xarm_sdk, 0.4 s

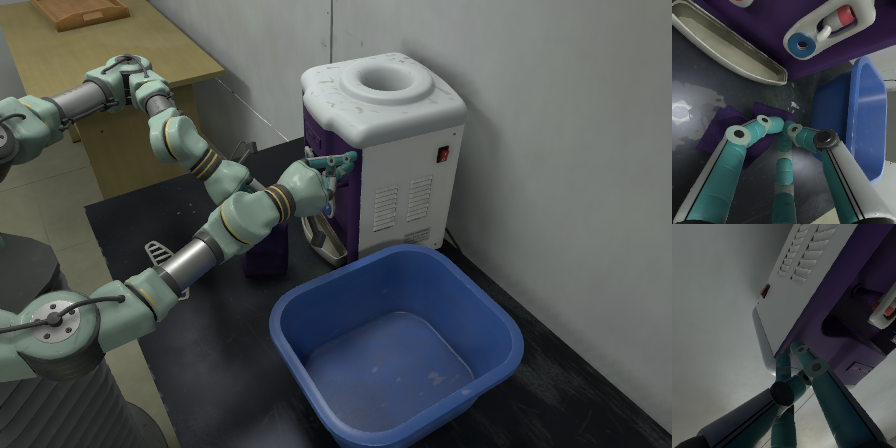R 633 392 305, 54 84 -4, -84 54 0, 25, tips 0 34 130, 11 12 155, -11 5 155. L 474 395 150, 71 5 -71, 70 5 71, 0, tips 0 5 147, 11 -3 147, -5 -3 145. Camera 783 -359 833, -17 74 -66, 97 23 0
right.set_servo_cartesian([633.4, 392.0, 305.1, 176.6, 88.0, -125.9])
right.set_gripper_position(148)
right.move_thumb(0.0, 33.6, 130.1)
right.move_index(10.9, 11.6, 155.1)
right.move_middle(-10.5, 5.2, 154.6)
left.set_servo_cartesian([473.5, 394.8, 150.4, 134.9, 0.1, 94.2])
left.set_gripper_position(0)
left.move_thumb(0.0, 5.0, 147.0)
left.move_index(10.7, -2.8, 146.7)
left.move_middle(-5.2, -2.6, 145.2)

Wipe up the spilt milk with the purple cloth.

right.set_servo_cartesian([635.2, 394.1, 304.2, 180.0, 88.2, -122.8])
right.set_gripper_position(162)
right.move_thumb(0.0, 33.6, 130.2)
right.move_index(16.0, 12.6, 156.1)
right.move_middle(-15.2, 7.9, 155.5)
left.set_servo_cartesian([473.9, 395.1, 149.9, 134.9, 0.2, 94.2])
left.set_gripper_position(224)
left.move_thumb(0.0, -22.9, 127.0)
left.move_index(-25.0, 14.6, 117.2)
left.move_middle(24.2, 13.4, 118.3)
